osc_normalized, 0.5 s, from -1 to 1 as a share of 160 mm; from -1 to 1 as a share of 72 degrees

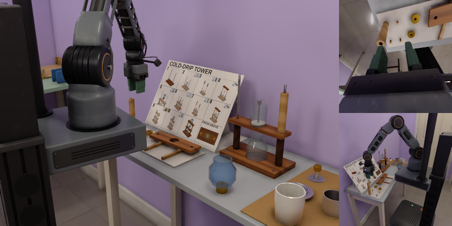R 362 318 188, 0 0 -100, 16 -99 0, 40. Base. Camera -277 -985 588, 49 81 -33, 85 -52 -2

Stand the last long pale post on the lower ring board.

[-0.055, 0.201, -0.074, 0.000, 0.000, 0.000, 0.16, 0.000, 0.000, 0.000]
